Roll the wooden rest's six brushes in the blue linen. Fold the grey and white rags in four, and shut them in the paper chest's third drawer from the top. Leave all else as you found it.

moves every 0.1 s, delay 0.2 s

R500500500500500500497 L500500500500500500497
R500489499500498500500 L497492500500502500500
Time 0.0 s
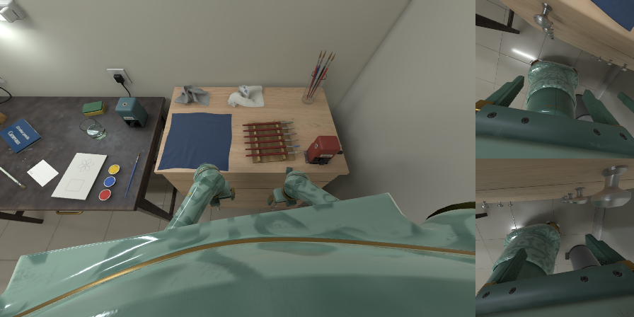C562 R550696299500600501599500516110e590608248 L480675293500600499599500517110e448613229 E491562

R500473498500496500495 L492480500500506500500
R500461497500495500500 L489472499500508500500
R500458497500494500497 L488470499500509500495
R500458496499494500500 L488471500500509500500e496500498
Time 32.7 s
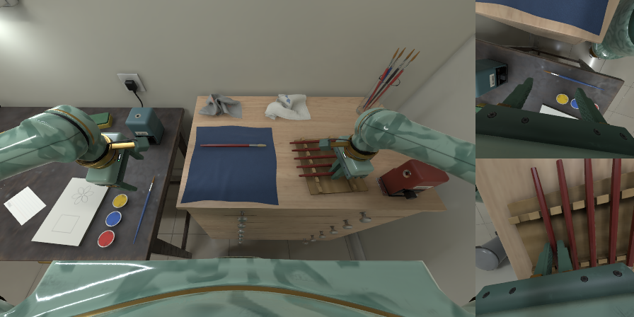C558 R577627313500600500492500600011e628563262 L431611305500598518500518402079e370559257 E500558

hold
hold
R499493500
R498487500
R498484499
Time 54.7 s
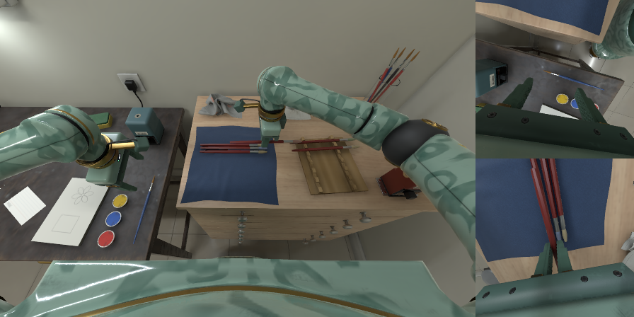C558 R520619338500600500499500600010e581568299 L431611305500598518500518402079e370559257 E500558

R457502507501501500500
R471506504
R486509501
R494511500
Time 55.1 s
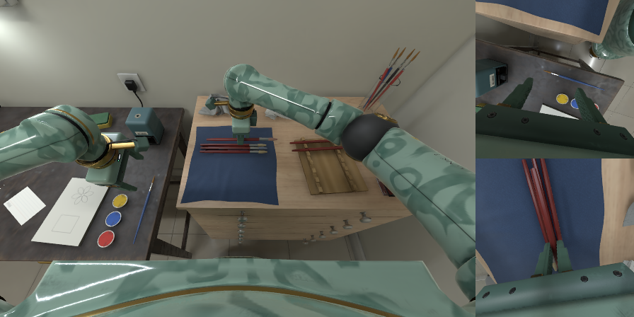C558 R501620341501600499500501600010e562568302 L431611305500598518500518402079e370559257 E500558

R496511500
R496507500
hold
hold
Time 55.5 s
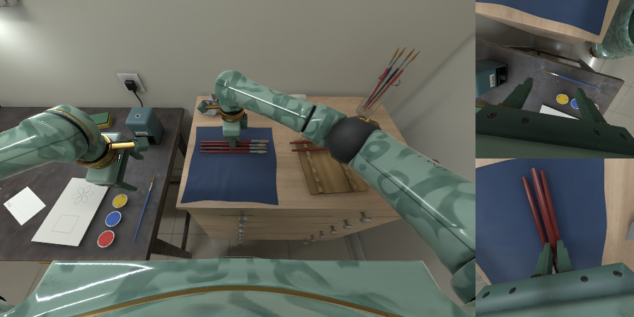C558 R496624342500600500501500600010e556569301 L431611305500598518500518402079e370559257 E500558

R501500499
hold
R500502499
R500504500
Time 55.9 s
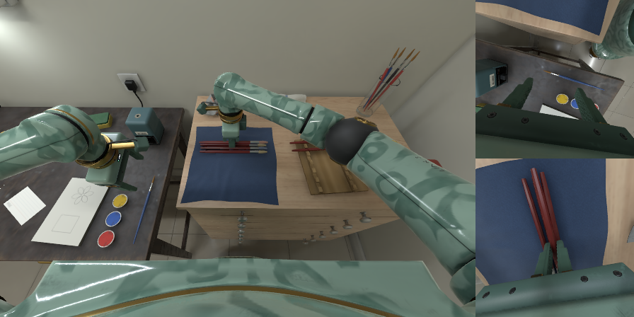C558 R496625342500600500500500600010e556570301 L431611305500598518500518402079e370559257 E500558

R500504500
hold
hold
hold
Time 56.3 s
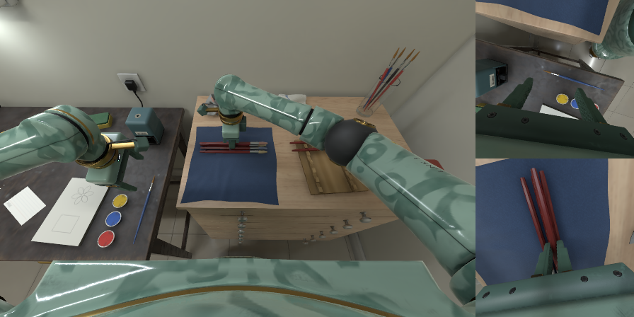C558 R496626342500600500500500600010e556570301 L431611305500598518500518402079e370559257 E500558

R501499499500500500503
hold
R500500500500500500508
hold
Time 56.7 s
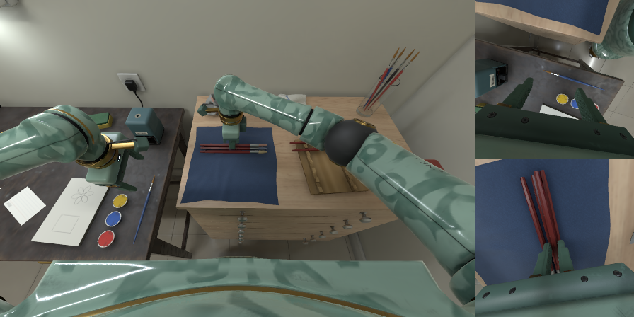C558 R496626341500600500500500600013e556570301 L431611305500598518500518402079e370559257 E500558

hold
hold
R501497499
R501493499
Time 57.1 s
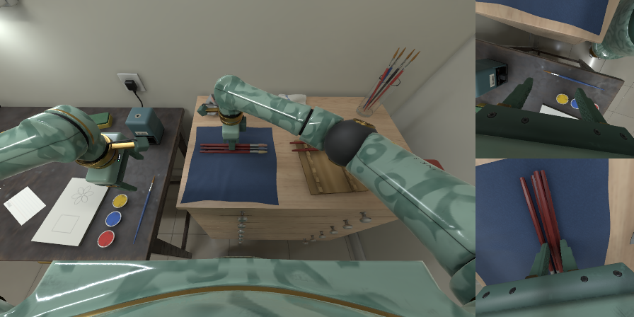C558 R496626342500600500500500600021e556570301 L431611305500598518500518402079e370559257 E500558

R500489500
R499488500
R500491500
hold
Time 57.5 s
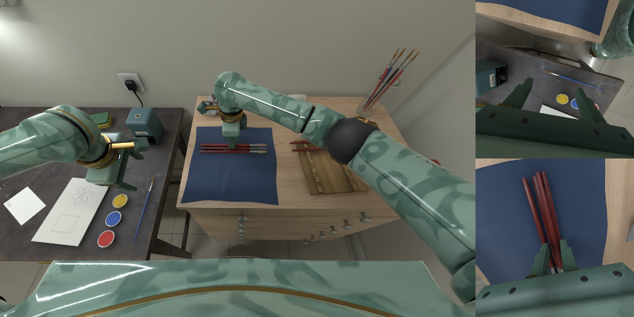C558 R496623342500600500500500600021e556569301 L431611305500598518500518402079e370559257 E500558

hold
hold
R515498498
R532496497
R541496497500499501500
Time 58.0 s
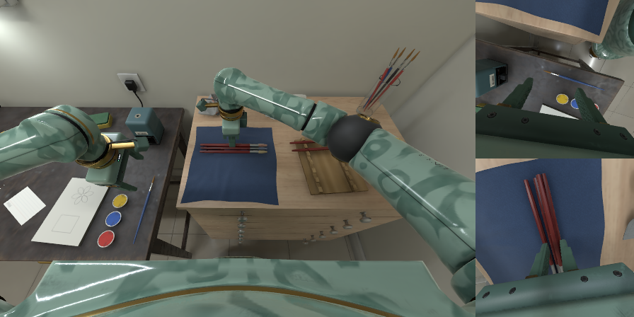C558 R496622342500600500500500600021e557568302 L431611305500598518500518402079e370559257 E500558

R541496497
R540496498
R540496498500499499500
R539496497
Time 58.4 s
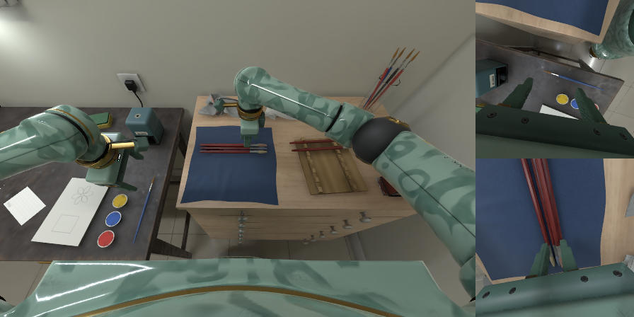C558 R511621340499600500499500600021e572569301 L431611305500598518500518402079e370559257 E500558

R540496497499499500500
R540496497499499500500e531500488
R539497497
R540498497500499500500
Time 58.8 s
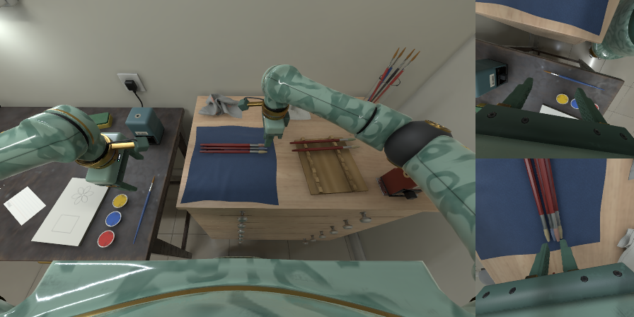C558 R527619340500600500498500600021e586568297 L431611305500598518500518402079e370559257 E500558

R541500497500498500500
R542501496
R542501496500498499500
R542501497
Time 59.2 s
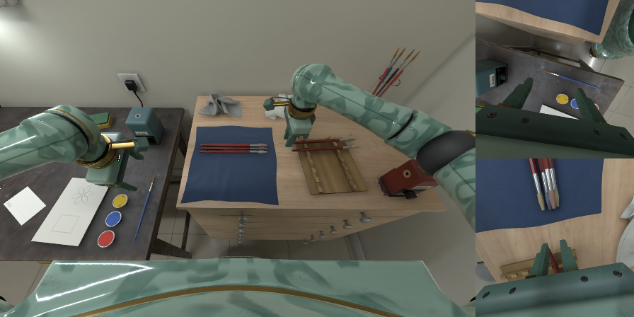C558 R544618338499600500496500600021e599568291 L431611305500598518500518402079e370559257 E500558

R542502497500499500500
R542501497500499500500
R539501497500498500500
R527503498
